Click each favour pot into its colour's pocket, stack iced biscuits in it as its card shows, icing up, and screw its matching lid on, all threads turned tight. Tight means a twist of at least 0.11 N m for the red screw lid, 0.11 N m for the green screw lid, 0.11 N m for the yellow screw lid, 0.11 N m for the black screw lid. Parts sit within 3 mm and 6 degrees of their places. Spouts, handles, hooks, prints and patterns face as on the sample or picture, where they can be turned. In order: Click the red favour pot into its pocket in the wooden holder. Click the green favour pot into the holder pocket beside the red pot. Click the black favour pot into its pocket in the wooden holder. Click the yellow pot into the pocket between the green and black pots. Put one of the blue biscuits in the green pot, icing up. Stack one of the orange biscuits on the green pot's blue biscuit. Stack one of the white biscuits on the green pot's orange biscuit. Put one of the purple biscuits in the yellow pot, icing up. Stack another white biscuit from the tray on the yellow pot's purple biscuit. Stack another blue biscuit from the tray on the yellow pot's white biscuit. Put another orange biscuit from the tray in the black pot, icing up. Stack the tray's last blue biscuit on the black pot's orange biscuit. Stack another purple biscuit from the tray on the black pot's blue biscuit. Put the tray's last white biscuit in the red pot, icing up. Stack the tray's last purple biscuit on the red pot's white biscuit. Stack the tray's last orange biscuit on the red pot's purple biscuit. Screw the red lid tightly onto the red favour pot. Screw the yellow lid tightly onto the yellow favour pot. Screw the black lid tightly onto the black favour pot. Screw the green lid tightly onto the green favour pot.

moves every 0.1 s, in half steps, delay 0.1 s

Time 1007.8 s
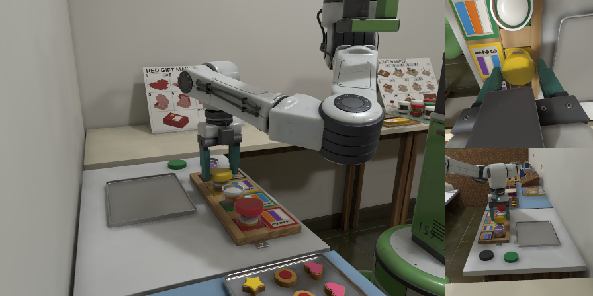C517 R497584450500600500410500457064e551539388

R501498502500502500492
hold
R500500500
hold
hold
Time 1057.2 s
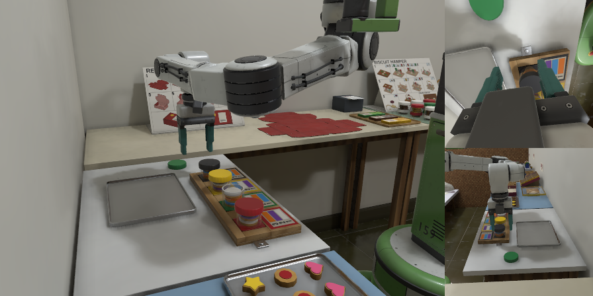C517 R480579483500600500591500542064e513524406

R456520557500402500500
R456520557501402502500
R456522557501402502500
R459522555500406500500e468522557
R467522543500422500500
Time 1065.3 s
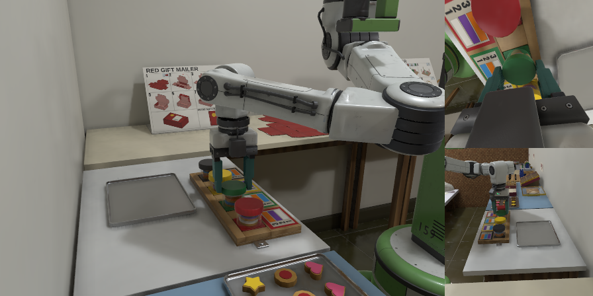C517 R505584429500600500402500479058e573533382

R500498500500510500500
hold
hold
R500498500501500502505
hold
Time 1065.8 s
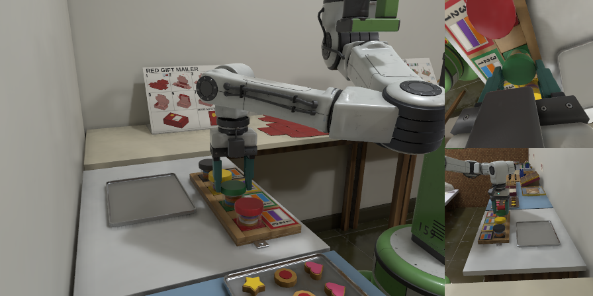C517 R505584429500600500401500485058e573533382

hold
hold
hold
R500500500
R500500500500498500500
R500500500500486500500
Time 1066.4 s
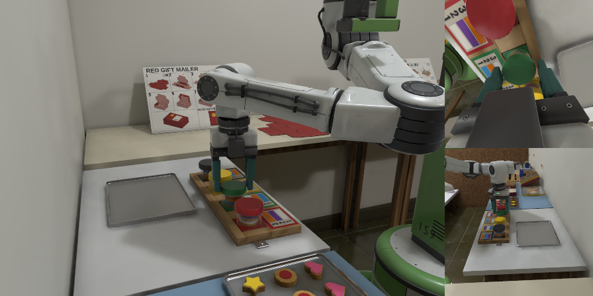C517 R505583429499600500401499485063e573533382

R500500500500470500500
R500500500500450500500
R501500502500440500500e499516506
R501500502500446500500
R500498500500460500500
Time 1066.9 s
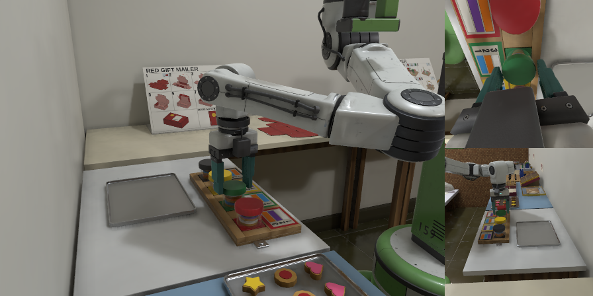C517 R505584429499600500414500449063e573536383

R500500500500478500500
R500500500
hold
hold
R500498500500500500493
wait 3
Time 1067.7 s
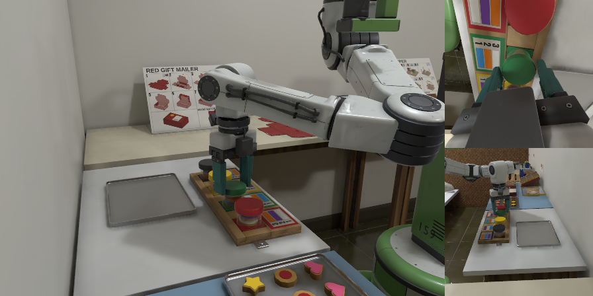C517 R505583429499600500422500437063e573538384

hold
hold
R500500500500508500500
R500500500500522500500
R500500500499544498500
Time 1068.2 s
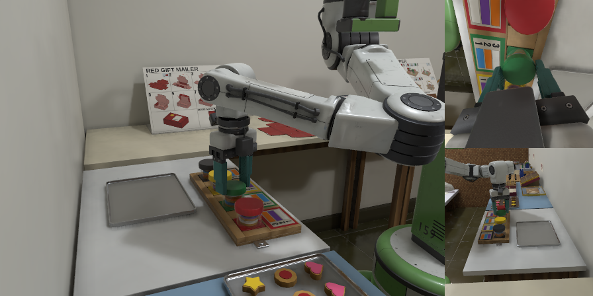C517 R505583429499600500421500439057e573538384

R500500500499566498500
R500500500500580500500
R500500500500584500500
R500500500500586500500
R500500500500586500500
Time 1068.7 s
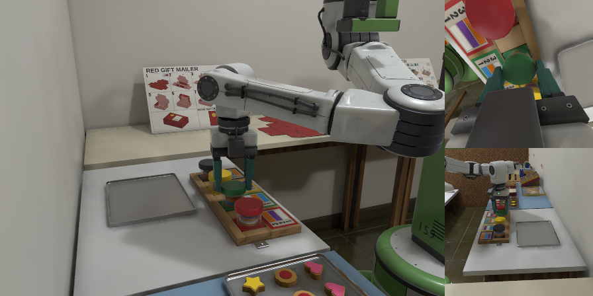C517 R505583429500600500400500494057e573534382

R500500500500586500500
R500500500500584500500
R500500500500584500500
R500500500500586500500
R500500500500586500500
